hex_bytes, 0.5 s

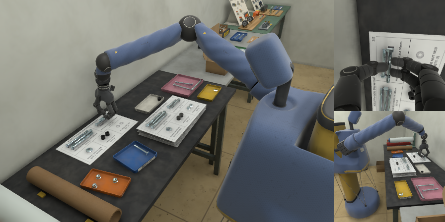R -358 840 1237, -10 99 5, 86 11 -50, 3, tips 0 -13 158, 15 12 160, -15 12 160. Base. Camera 881, -1 55 83, 100 2 0

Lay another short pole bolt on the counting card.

80781B926800800800FF9800800800800800800800800800800800800
